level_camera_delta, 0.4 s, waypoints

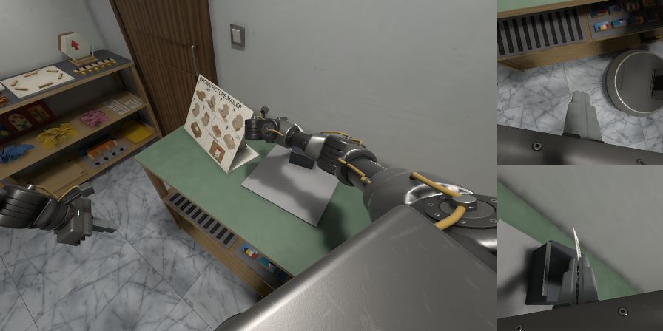R 184 548 690, 78 40 48, 51 -85 -13, 0. L -392 555 261, 37 90 21, 47 1 -88, 0. Base. Head -30 48. Camera 1520, 0 74 67, 100 0 0

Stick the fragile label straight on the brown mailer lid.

R417494448479444508501 L500500500500500500501 B500500500 E500500
